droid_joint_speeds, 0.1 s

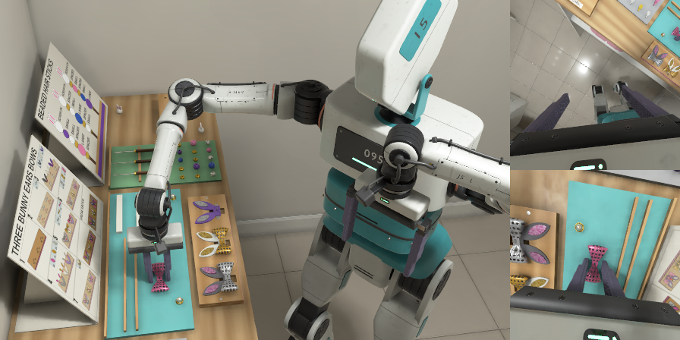R joints 89 56 -108 88 -90 71 -18, 489 -357 20, 0 0 -100, 76 -65 0, 32. L joints 134 37 -98 108 129 -97 71, 347 136 358, 0 0 -100, 0 -100 0, 128. Torso joints 363. Base. Camera 1140 437 1235, -60 -47 -65, -64 77 4

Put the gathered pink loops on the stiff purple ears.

[0.01, 0.00, 0.00, 0.01, 0.00, 0.01, 0.00, 1.00, 0.00, 0.00, 0.00, 0.00, 0.00, 0.00, 0.00, 0.00, 0.000, 0.000, 0.000, 0.00]
